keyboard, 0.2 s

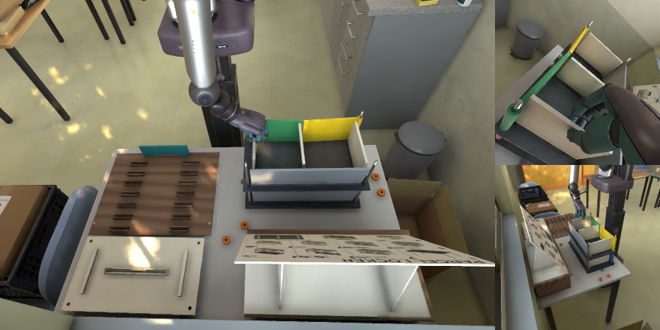R -22 677 576, 0 100 0, 100 0 1, 3, tips 16 39 124, 24 57 126, 6 57 126, -10 40 62, -21 40 56. Base. Camera 917, -5 82 57, 100 6 0

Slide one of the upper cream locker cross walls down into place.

> a1 r5 s1 x3 ring 0 0 -2
